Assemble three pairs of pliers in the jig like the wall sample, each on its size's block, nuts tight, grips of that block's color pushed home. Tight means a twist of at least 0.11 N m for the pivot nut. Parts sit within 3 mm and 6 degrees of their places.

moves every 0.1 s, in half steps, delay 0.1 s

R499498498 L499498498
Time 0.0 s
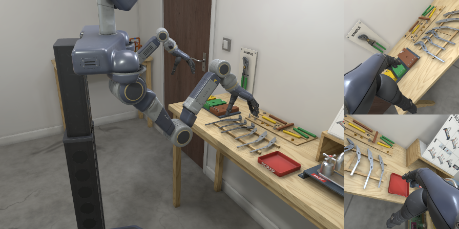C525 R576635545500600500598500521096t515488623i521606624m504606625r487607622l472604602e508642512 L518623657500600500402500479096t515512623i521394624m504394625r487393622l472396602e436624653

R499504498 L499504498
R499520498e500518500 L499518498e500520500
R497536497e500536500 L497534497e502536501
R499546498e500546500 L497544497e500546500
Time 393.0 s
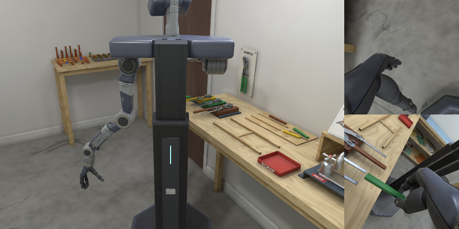C525 R509666673500600500546500411004t516534624i516560625m507545562r490543556l478541551e566601682 L386783619547588490586452483096t515512623i521394624m504394625r487393622l472396602e441673610

hold
hold
hold
hold
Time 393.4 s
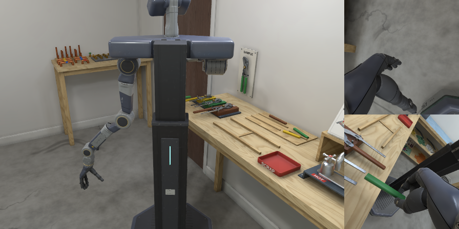C525 R510667674500600500546500411004t516534624i516560625m507545562r490543556l478541551e566601681 L386783619547588489586452483096t515512623i521394624m504394625r487393622l472396602e441673610

hold
R501528496
R502558499
R502566499e492534498
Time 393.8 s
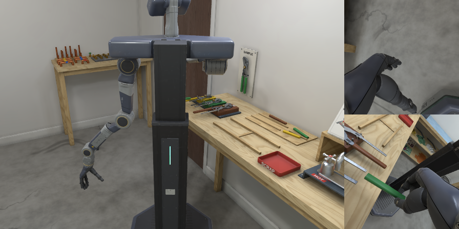C525 R510673674500600500546500411004t516534624i516560625m507545562r490543556l478541551e565605681 L386783619547588490586452483096t515512623i521394624m504394625r487393622l472396602e441673610

R502556499502498501500e492524498
R503532497e496512499
hold
hold
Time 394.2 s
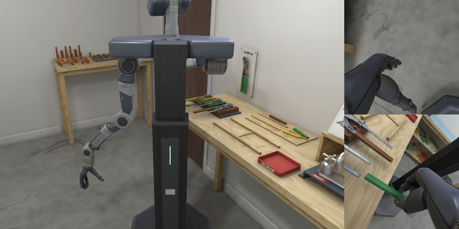C525 R510681674500600500547500412004t516534624i516560625m507545562r490543556l478541551e564608681 L386783619547588490586452483096t515512623i521394624m504394625r487393622l472396602e441673610

R502498499
hold
hold
R502500499
R505500497
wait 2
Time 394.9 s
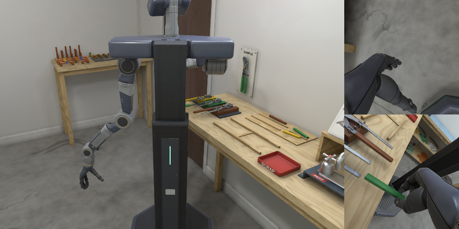C525 R510681674500600500547500411004t516534624i516560625m507545562r490543556l478541551e565608681 L386783619547588490586452483096t515512623i521394624m504394625r487393622l472396602e441673610

hold
Re493488502
Re488460505
Re482446506
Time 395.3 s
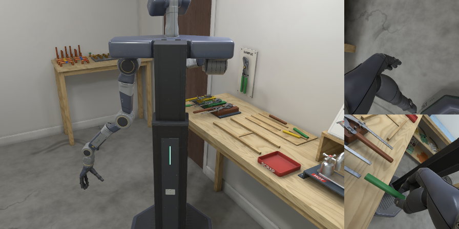C525 R510681674500600500546500411004t516534624i516560625m507545562r490543556l478541551e563604682 L386783619547588490586452483096t515512623i521394624m504394625r487393622l472396602e441673610

Re477442502
Re473446501
Re471448499
hold
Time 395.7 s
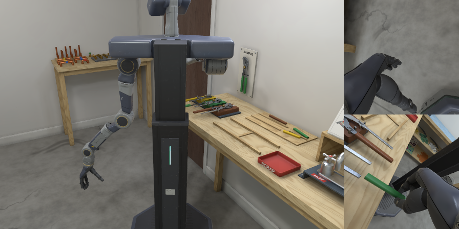C525 R510681674500600501547500411004t516534624i516560625m507545562r490543556l478541551e558592682 L386783619547588490586452483096t515512623i521394624m504394625r487393622l472396602e440673610

hold
hold
hold
R500506500e494504500
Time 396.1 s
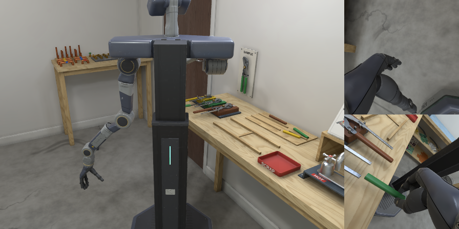C525 R510681674500600500547500411004t516534624i516560625m507545562r490543556l478541551e557591682 L386783619547588490586452483096t515512623i521394624m504394625r487393622l472396602e440672610

R498512501e487506501
R499514502501498498500
R505510503
R511506505
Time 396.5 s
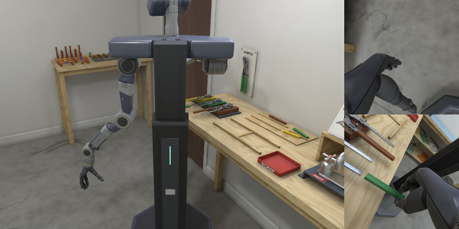C525 R510683675501600500547500412004t516534624i516560625m507545562r490543556l478541551e556592682 L386783619547588490586452483096t515512623i521394624m504394625r487393622l472396602e441673610

R515502506501500498500e510510501
R517500507e518516501
R519498507e518514501
R529498514
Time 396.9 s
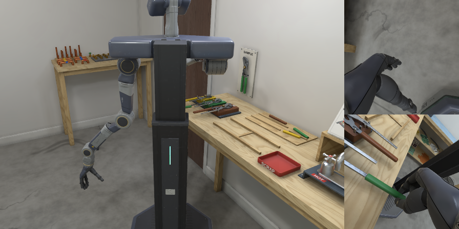C525 R513684676502600500547500412000t515538624i516557624m507545562r490543556l478541551e559595682 L386783619547588490586452483096t515512623i521394624m504394625r487393622l472396602e441673610

R541500519
R544500520t500505498i501496499
R546498522t500505498
R548498523t499498502i500502502m499499512r500497510l501498509e530490496
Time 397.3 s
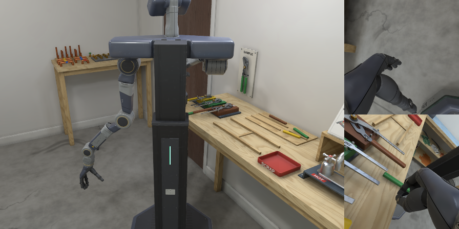C525 R522684681502600500547500412000t516542622i517554624m507545562r490543556l478541551e566595681 L387783619547588490586452483096t515512623i521394624m504394625r487393622l472396602e441673610

R548500523t499498502e528490495
R542500519t499499502i499500502e524496496
R533500515t500503501i500497501m500500503e518496496
R519498507t500503500i500495500
